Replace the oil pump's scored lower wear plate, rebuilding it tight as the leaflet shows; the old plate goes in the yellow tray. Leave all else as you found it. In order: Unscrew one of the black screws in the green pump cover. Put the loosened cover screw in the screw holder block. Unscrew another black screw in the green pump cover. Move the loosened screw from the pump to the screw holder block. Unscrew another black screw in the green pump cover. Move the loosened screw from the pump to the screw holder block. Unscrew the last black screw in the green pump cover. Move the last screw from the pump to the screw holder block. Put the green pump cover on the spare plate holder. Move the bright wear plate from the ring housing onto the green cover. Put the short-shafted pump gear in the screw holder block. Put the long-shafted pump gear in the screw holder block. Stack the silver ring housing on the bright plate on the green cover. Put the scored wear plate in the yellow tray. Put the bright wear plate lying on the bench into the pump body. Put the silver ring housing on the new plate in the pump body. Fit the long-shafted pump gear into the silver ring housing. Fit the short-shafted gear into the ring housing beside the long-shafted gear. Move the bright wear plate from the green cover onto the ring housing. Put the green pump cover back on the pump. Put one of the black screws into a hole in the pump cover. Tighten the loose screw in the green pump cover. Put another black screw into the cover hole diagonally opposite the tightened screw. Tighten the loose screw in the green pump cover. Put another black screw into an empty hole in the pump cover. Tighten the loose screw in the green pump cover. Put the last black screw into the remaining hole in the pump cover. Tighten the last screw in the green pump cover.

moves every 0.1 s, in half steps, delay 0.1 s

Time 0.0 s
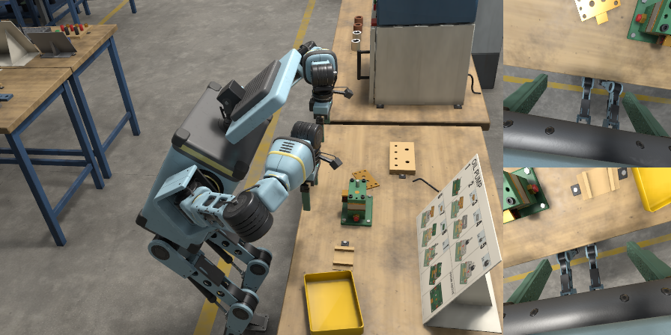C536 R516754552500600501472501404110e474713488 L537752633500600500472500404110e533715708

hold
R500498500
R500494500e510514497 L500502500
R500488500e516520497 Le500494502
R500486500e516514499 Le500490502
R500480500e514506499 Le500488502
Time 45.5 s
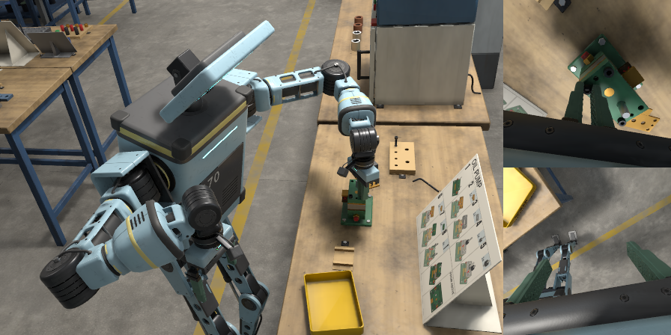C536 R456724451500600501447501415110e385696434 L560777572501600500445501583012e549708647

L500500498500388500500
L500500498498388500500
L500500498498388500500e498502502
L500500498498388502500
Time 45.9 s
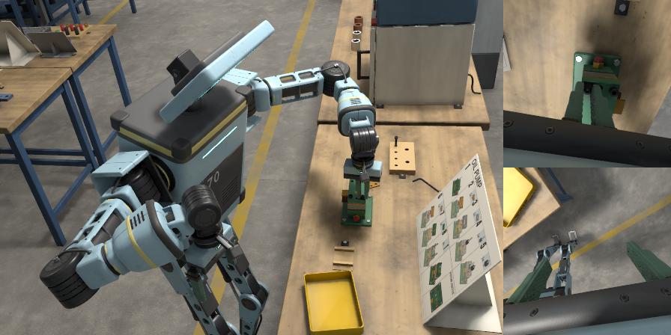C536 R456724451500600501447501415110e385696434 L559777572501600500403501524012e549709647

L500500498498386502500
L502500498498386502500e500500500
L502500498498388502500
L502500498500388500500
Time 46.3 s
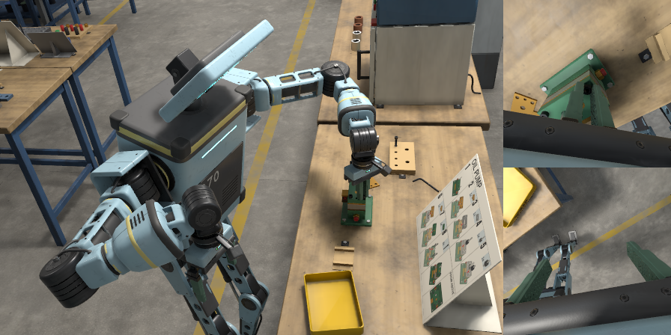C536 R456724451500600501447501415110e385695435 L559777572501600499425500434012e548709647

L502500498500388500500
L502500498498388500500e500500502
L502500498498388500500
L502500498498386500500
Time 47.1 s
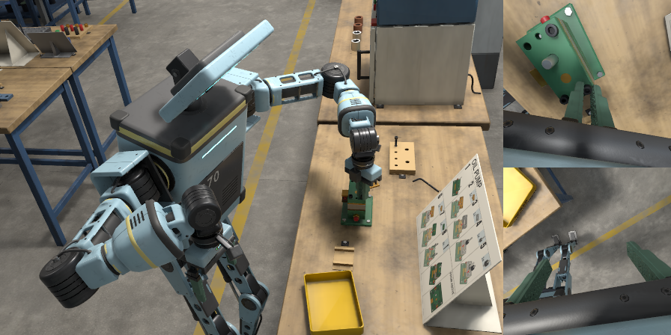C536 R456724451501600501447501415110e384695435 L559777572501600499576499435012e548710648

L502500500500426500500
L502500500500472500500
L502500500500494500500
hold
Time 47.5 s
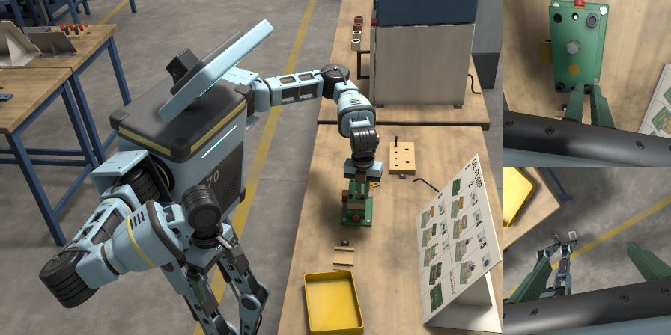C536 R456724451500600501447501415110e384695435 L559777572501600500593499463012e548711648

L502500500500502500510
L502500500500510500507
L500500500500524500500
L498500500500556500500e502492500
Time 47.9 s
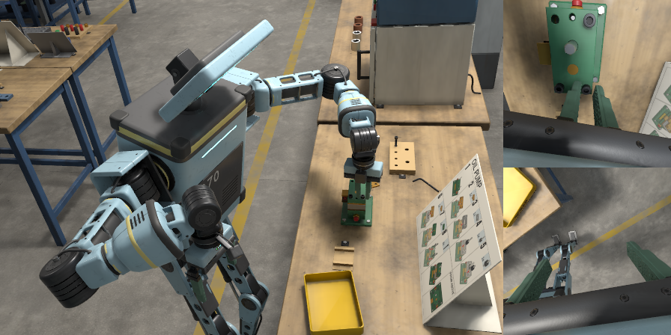C536 R456724451500600501447501415110e384695435 L560777572501600500591499459019e548711648

L498500500500590500500
L500500500500608498500
L500498500500612498500e500494500
L500500500502614500500
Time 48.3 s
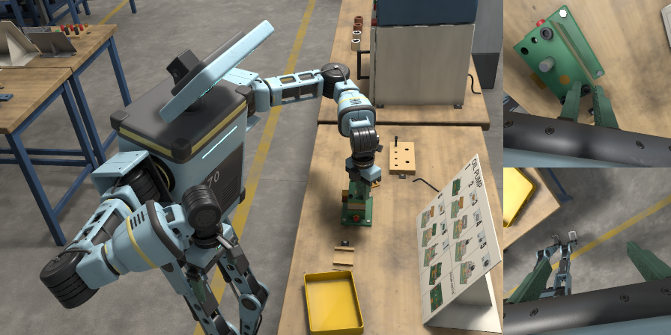C536 R456724451500600501447501415110e385696434 L560777572501600499535499406019e548710648

L500500500502614500500
L500500500500612500500e500494500
L500500500500612500500
L500500500500612498500
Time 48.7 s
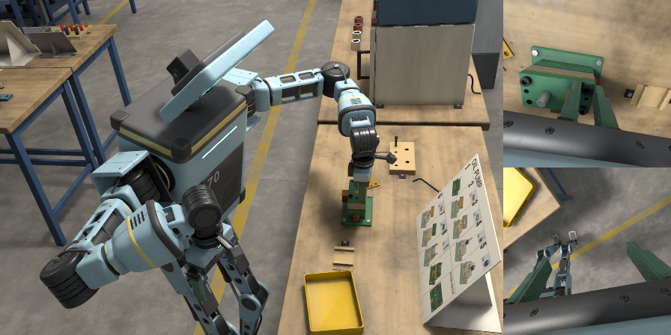C536 R456724451500600501447501415110e385696434 L560777572501600499462500408019e548709647

L500502500500612498500
L500500500502612500500e502492496
L500500500502612500500
L500498500500612498500
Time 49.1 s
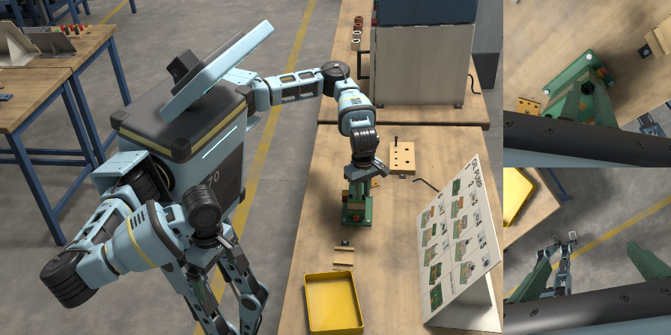C536 R456724451500600501447501415110e385696434 L560777572501600499402501478019e549709647

L500500502500612498500e500496500
L500500500502612500500
L500500500502612500500
L500500500500614498500e500494500
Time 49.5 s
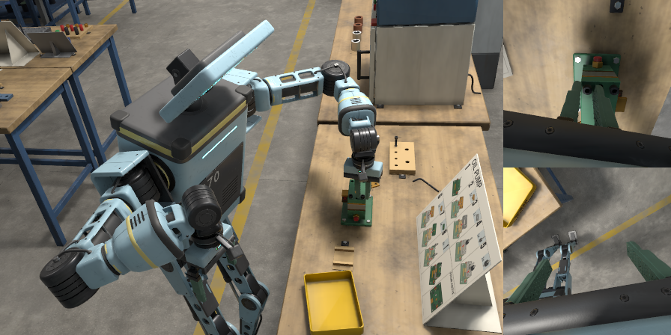C536 R456724451500600501447501415110e385696434 L560777572501600500419501559019e549708647

L500500500500614498500
L500498500500612500500
L500500500500612500500
L502502500500612498500e500494498
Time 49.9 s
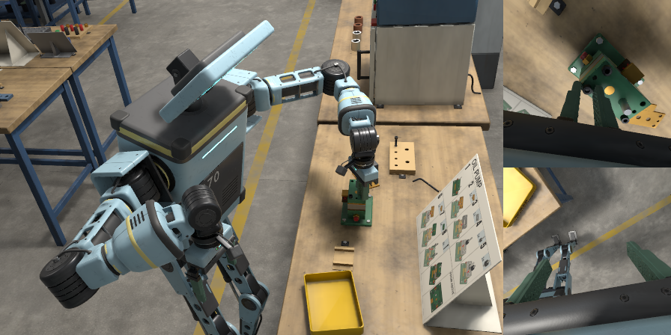C536 R456724451500600501447501415110e385696434 L560777572501600499492501600019e548708647

L500500500500612498500
L500498500502612500500
L500500500502612500500
L500500498500612498500e500494500
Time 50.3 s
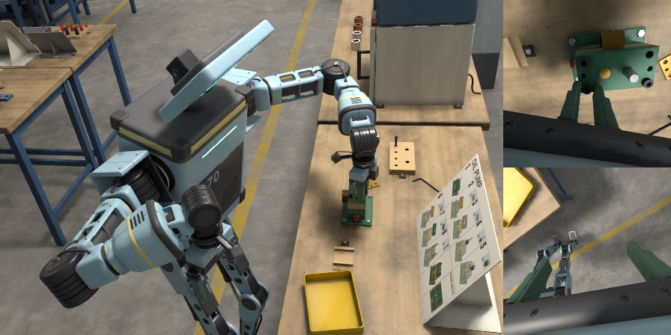C536 R456724451500600501447501415110e385696435 L560777572501600500562500579019e549707647

L500502500500584498500
L500500500500538500500
hold
hold
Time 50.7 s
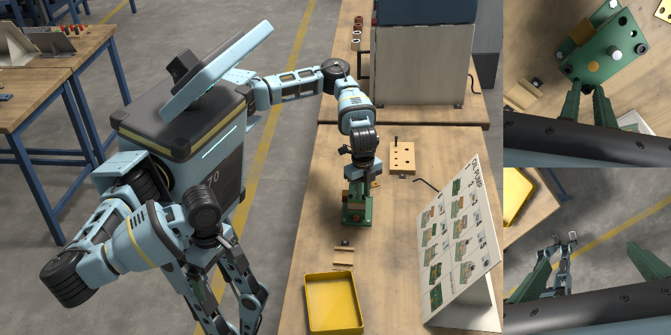C536 R456724451500600501447501415110e385695435 L560777572501600499592499540019e549706647

L500500500500488500481
L500500500500470500500
L500500500500436500500
L500500500500404500500e500500500
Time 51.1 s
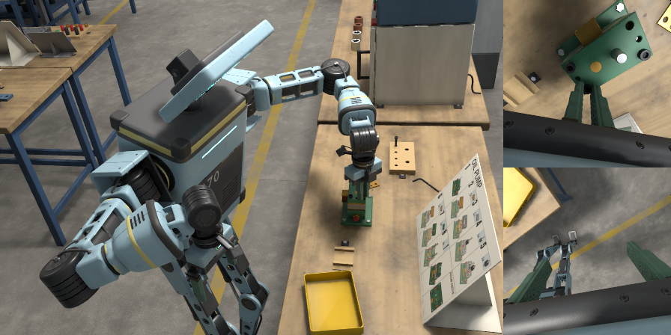C536 R456724451500600501447501415110e385695435 L560777572501600499583499555012e549707647

L500500500498390500500
L500500500498388502500
L500500500498388502500e500500500
L500500500500388502500
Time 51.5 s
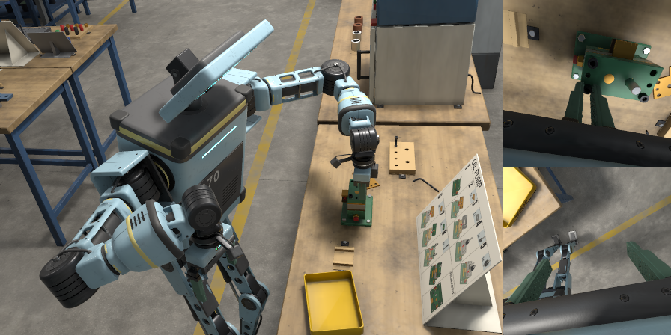C536 R456724451500600501447501415110e385695435 L560777572501600499516501599012e548707647

L500500500500388500500
L500500500500388500500
L500500498498388500500e500500500
L500500498498386502500
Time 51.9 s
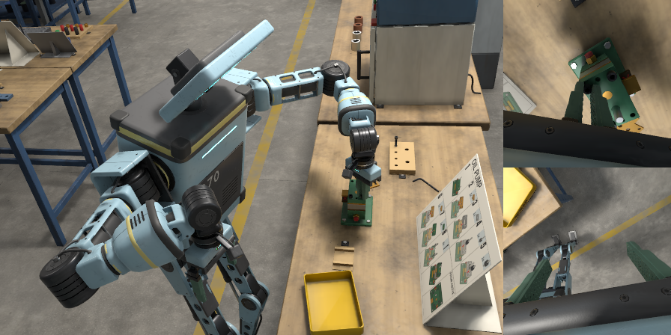C536 R456724451500600501447501415110e385695435 L560777572501600500429501570012e548708647

L500500498498388502500
L500500498498388500500e500500500
L500500498500388500500
L500500498500388502500
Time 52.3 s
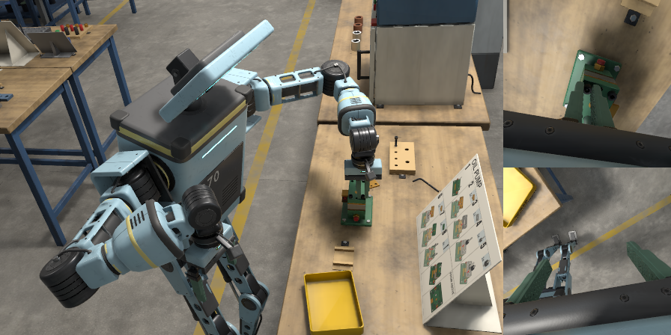C536 R456724451500600501447501415110e385696435 L559777572501600500400501503012e548708647

L502500498498388502500
L502500498498386500500e500500502
L502500498498386500500
L502500498498388500500
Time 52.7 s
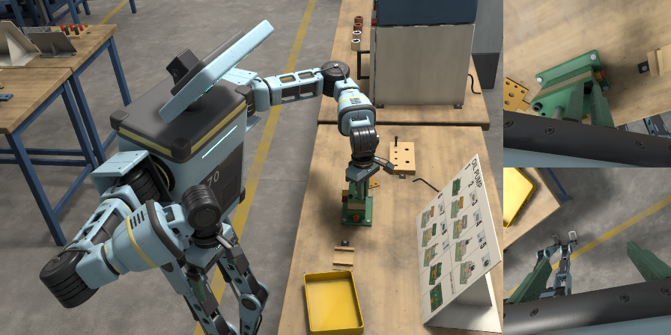C536 R456724451500600501447501415110e385696434 L559777572501600500433500426012e548709647

L502500498498388500500
L502500498498388500500e500498500
L502500498498388500500
L502500500498388500500
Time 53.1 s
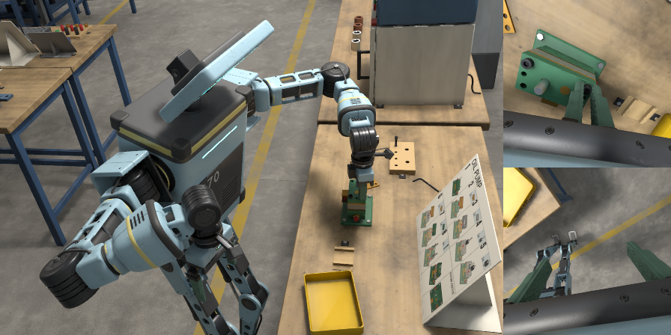C536 R456724451500600501447501415110e385696434 L559777572501600500521500402012e548710647

L502500500498386500500
L502500500500386500500e500500500
L502500500500390500500
L502500500500426500500
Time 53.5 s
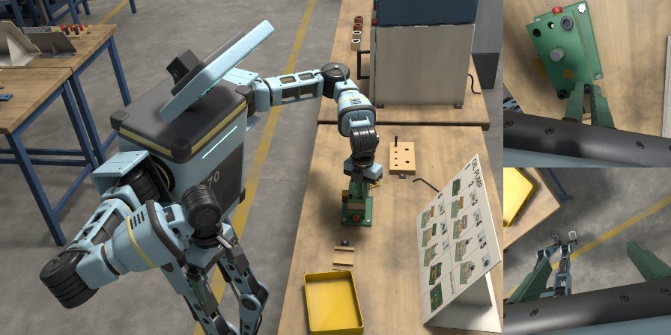C536 R456724451500600501447501415110e385696434 L559777572501600500588499452012e548711647

L502500500500472500500
hold
L502500500500500500500
L502500500500500500510
L502500500500510500507
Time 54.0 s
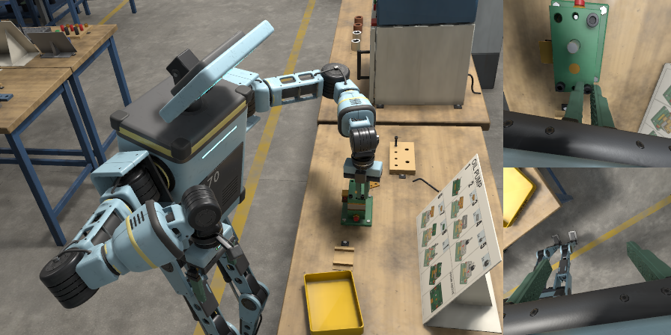C536 R456724451500600501447501415110e385696434 L559777572501600500593499463012e548711647

L500500500500524500500
L500500500500556500500
L500500500500590500500e500492500
L500500500500608500500
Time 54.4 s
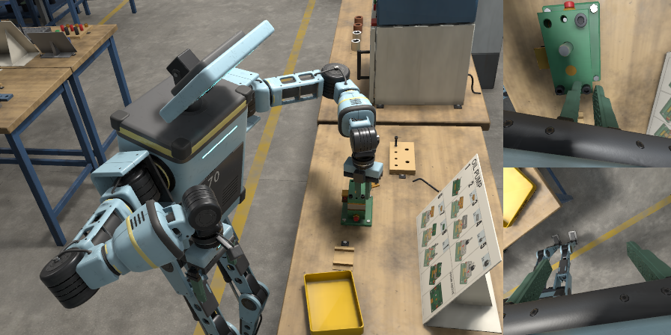C536 R456724451500600501447501415110e385696434 L560777572501600499583499444019e548711648

L500500500500612498500
L498502500500612498500
L500500500502612500500e502492498
L500498500502612500500
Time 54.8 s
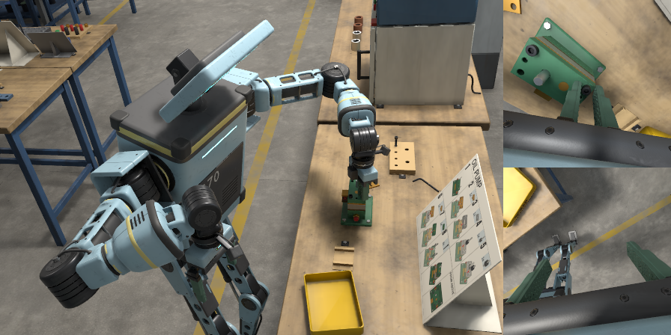C536 R456724451500600501447501415110e385696435 L560777572501600499514499401019e548710648

L500498500500612500500
L500500500500612498500e500496500
L500502500500612498500
L500500500502614500500
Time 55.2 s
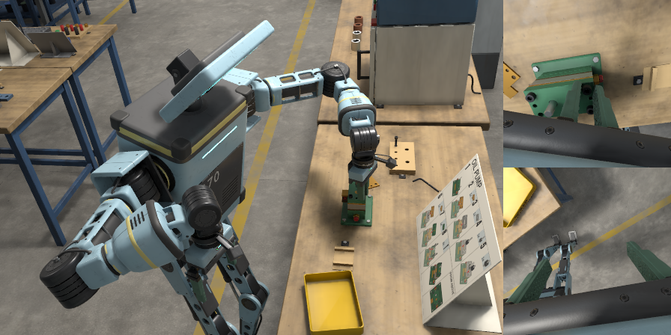C536 R456724451500600501447501415110e385696434 L560777572501600499427500432019e548709648

L500500502502614500500e500494498
L500500500500612498500
L500500500500612498500
L498502500502612500500e502496498
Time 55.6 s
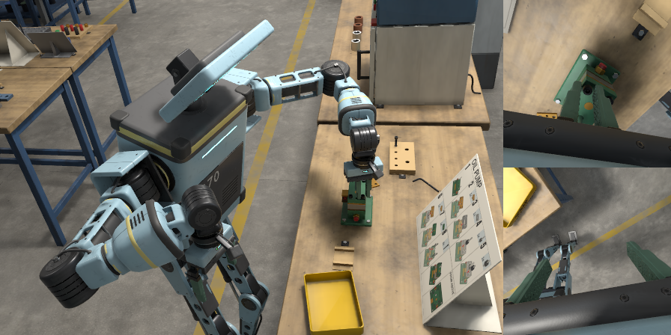C536 R456724451501600501447501415110e384695435 L560777572501600499400501500019e548708647

L500500500502612500500
L502498500500612498500
L502498500500612498500e500494500
L500500500500612500500
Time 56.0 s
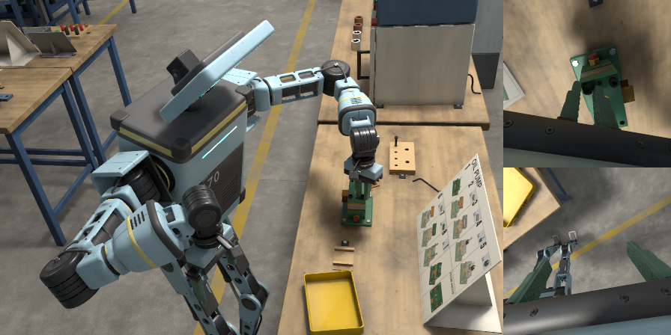C536 R456724450500600501447501415110e385696434 L560777572501600499442501582019e549707647

L500500500500612500500
L500502500500612498500e500496500
L500500500500614498500
L500498500502612500500
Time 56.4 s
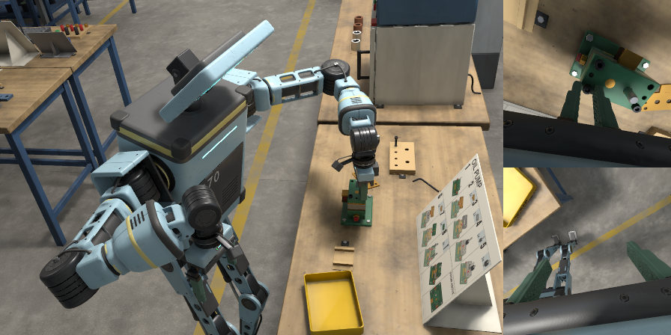C536 R456724451500600501447501415110e385696434 L560777572501600499524501597019e549707647

L500500500502578500500
L500500500500532500500
hold
L500500500
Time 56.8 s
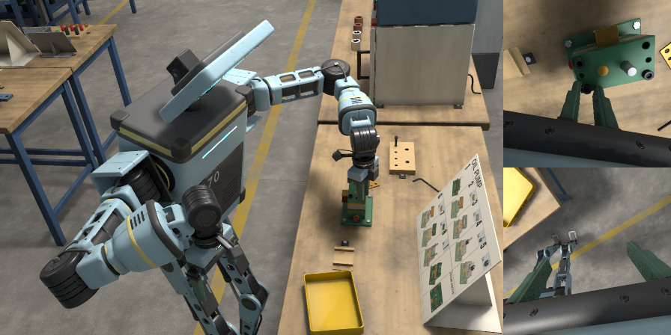C536 R456724451500600501447501415110e385696434 L560777572501600500565500576019e549707647

L500500500500500500481
L500500500500492500500
L500500500500480500500
L500502500500448500500e500496500
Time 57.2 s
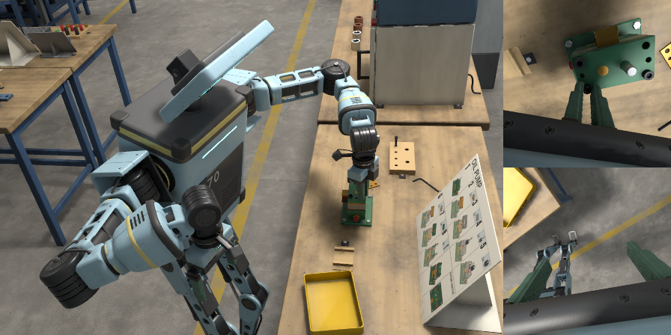C536 R456724450500600501447501415110e385696434 L560777572501600500563500578011e549707647

L500502500500412500500
L500500500500392500500
L500500500498388500500e500502502
L500500500498388500500
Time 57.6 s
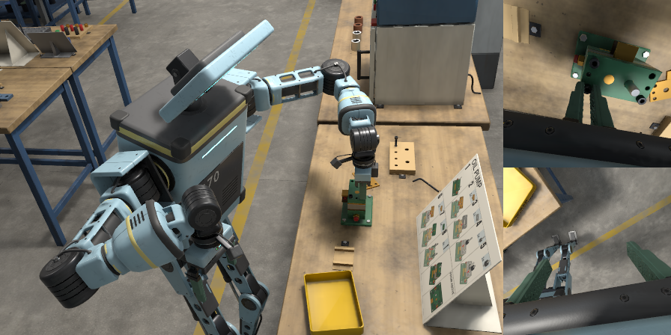C536 R456724451500600501447501415110e385696435 L560777572501600500510500600011e549707647

L500500500498388502500
L500500498498388502500e500500500
L500500498500388500500
L500500498500388500500
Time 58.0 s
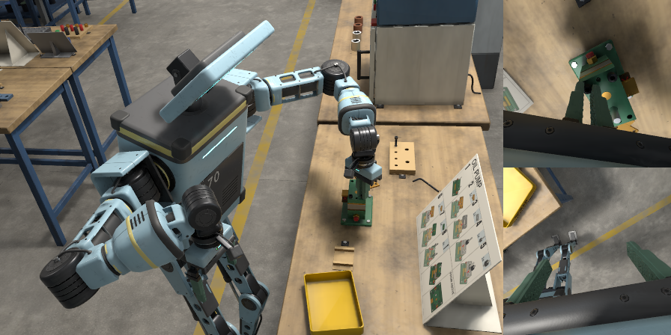C536 R456724451500600501447501415110e385696434 L560777572501600499424501565011e549707647

L500500498498388502500
L500500498498388502500e498500500
L500500498498386500500
L502500498500386500500
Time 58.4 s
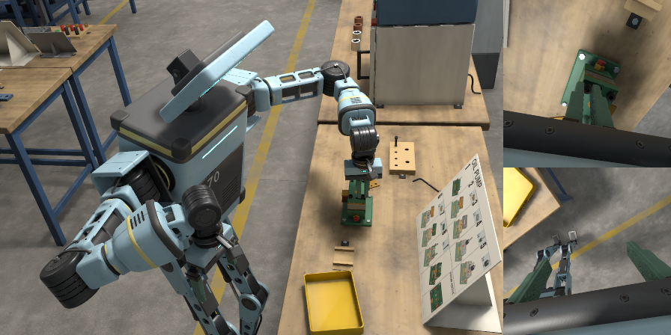C536 R456724451501600501447501415110e384695435 L559777572501600500401501486011e548708647

L502500498498388502500
L502500498498388500500e500500502
L502500498498388500500
L502500498498388500500
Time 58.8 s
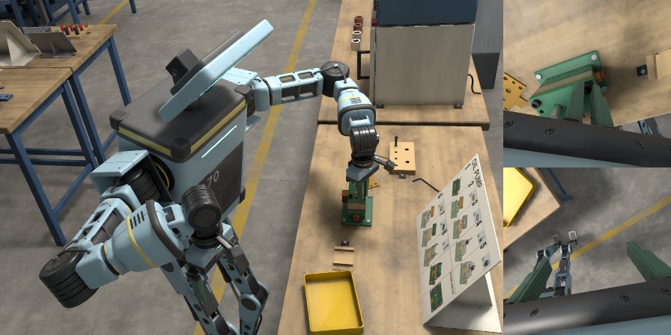C536 R456724451500600501447501415110e385695435 L559777572501600500437500422011e548709647

L502500498498388500500e500502500
L502500498498386500500
L502500500498386500500
L502500500498388500500e500502500
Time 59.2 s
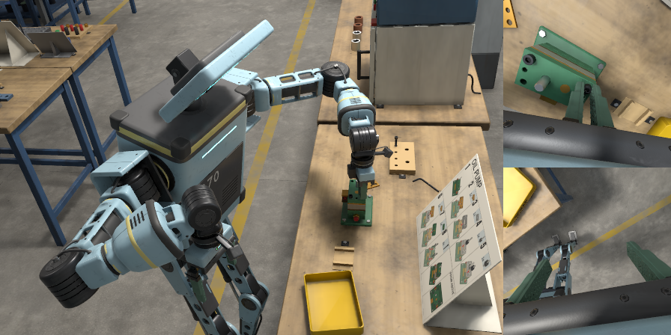C536 R456724451500600501447501415110e385696435 L559777572501600500528499404011e548710648

L502500500498388502500
L502500500500388502500
L502500500500416500500
L502500500500462500500
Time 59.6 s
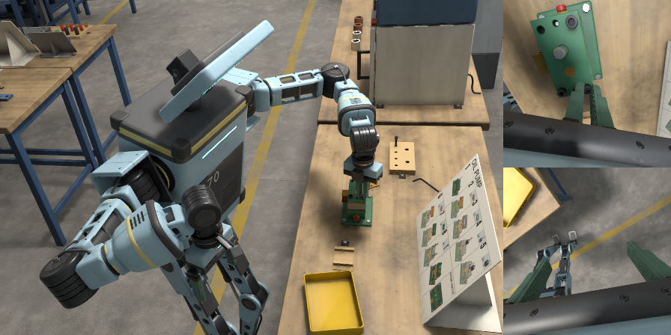C536 R456724451500600501447501415110e385696434 L559777572501600500589499455011e548711648

hold
hold
L502500500500512498510
L502500500500530498508e500492500
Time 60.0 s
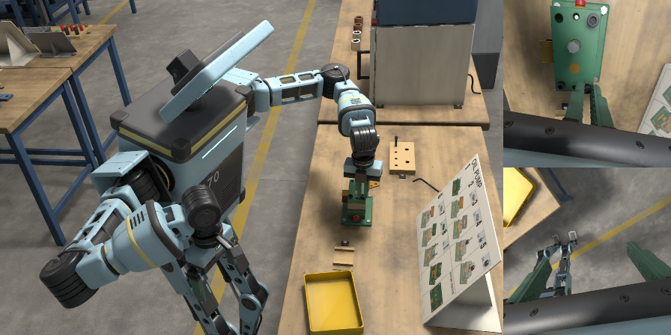C536 R456724451500600501447501415110e385696434 L559777572501600499593499463011e548711648

L502502500500564500500
L500500500500596500500
L498502500502610500500e500496500
L500500500502612498500
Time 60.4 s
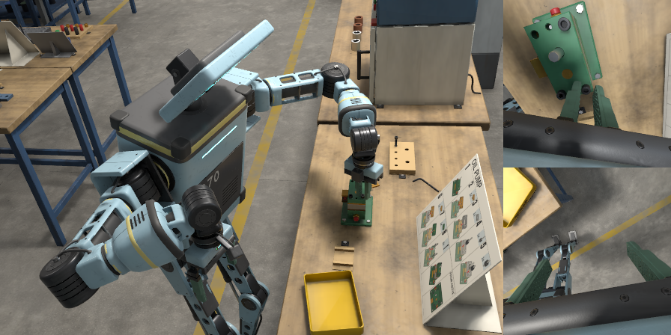C536 R456724451500600501447501415110e385695435 L560777572501600499567499426019e548710648

L500500500500612498500
L498502500500612500500e502496502
L500500500500612500500
L500498500502614500500
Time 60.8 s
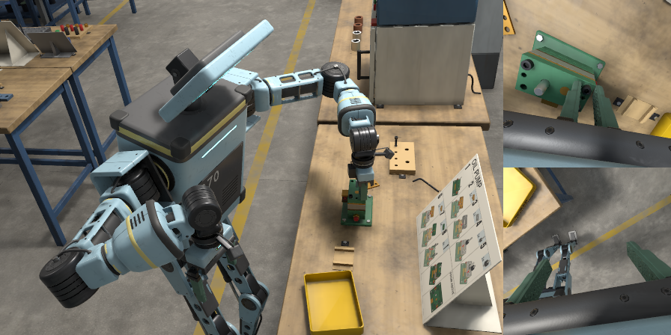C536 R456725451500600501447501415110e385696434 L560777572501600499478499402019e548709648

L500496500500614498500e500492498
L500502500500612498500
L500502500502612500500
L500500500502612500500
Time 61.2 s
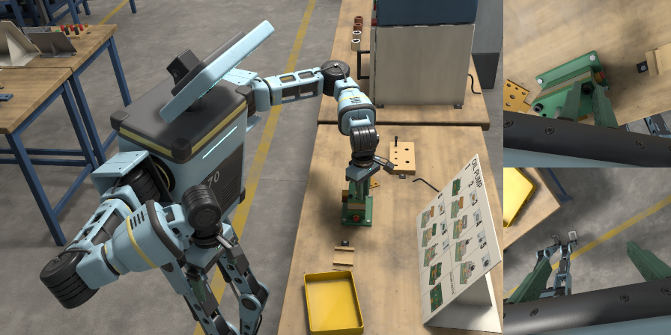C536 R456724451500600501447501415110e385696434 L560777572501600499417500444019e548708648

L500498500500612498500e500492500
L500500502500612498500
L500500500502612500500
L500500500502612500500e500496498
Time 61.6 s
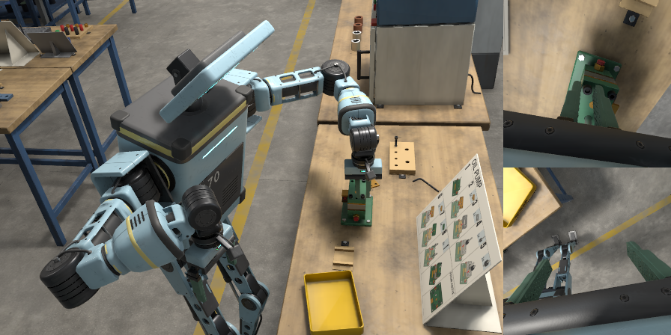C536 R456724451500600501447501415110e385696434 L560777572501600499406501535019e549708647

L500500500500612498500
L500500500500612498500
L500502500500612500500e502496498
L502498500500614500500
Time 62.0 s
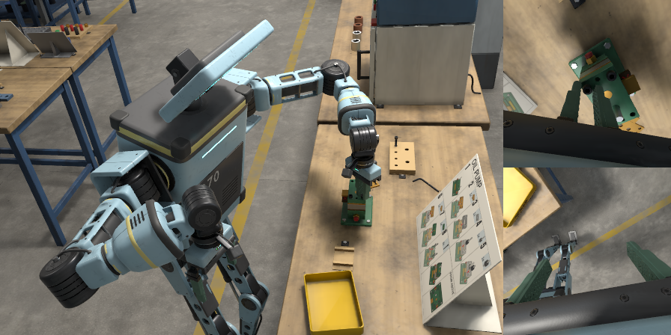C536 R456724451500600501447501415110e385696434 L559777572501600499465501594019e549707647

L500500500500614498500
L500500500500612498500e500496498
L500500500502606500500
L500500500500570500500
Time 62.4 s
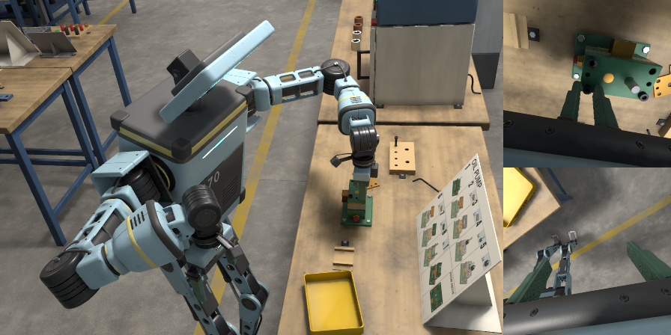C536 R456724451500600501447501415110e385696434 L560777572501600499538500592019e549707647

L500500500500526500500
L500500500
hold
L500500500500498500481
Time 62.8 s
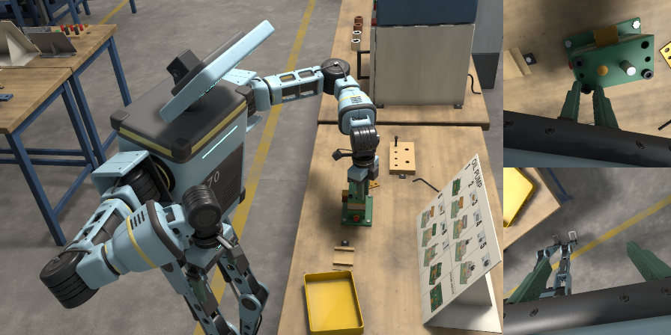C536 R456724451500600501447501415110e385696434 L560777572501600499565500576019e549707647

L500500500500490500500
L500500500500474500500
L500500500500440500500
L500500500500408500500e500498500
